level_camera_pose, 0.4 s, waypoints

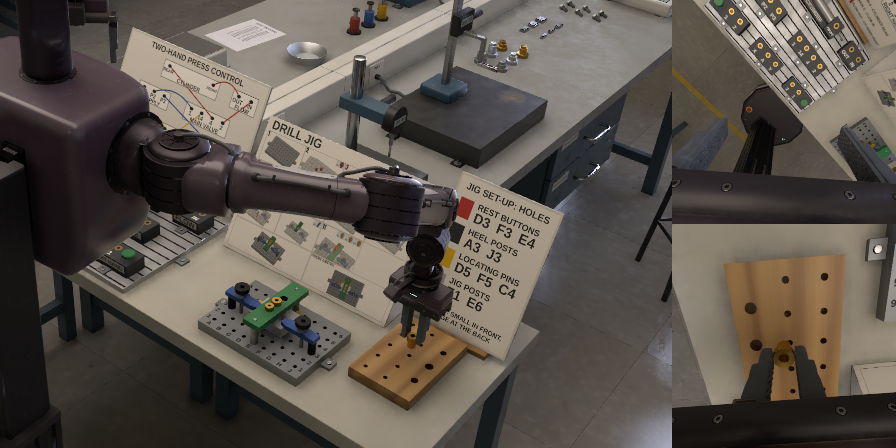R 243 1183 1384, 1 100 0, -80 0 60, 21. L -411 820 1694, 0 100 0, 99 0 14, 110. Base. Camera 1274, 5 57 82, 100 -8 0
R561796596501600500420500560021 L397705674500600500599500514110 B500500500

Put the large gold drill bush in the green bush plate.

R523790610500600500420500560011
